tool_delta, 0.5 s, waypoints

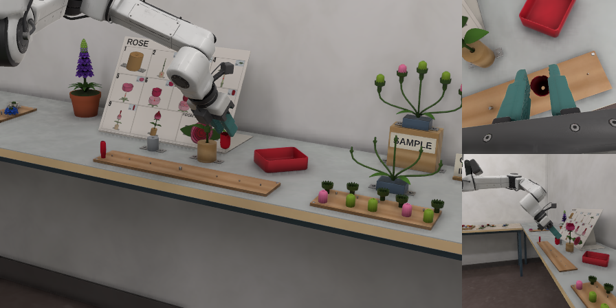R 3 524 1798, 40 75 53, 80 0 -60, 26. Camera 1424, 1 31 95, 100 -3 0

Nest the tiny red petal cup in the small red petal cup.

R620363469486501516499
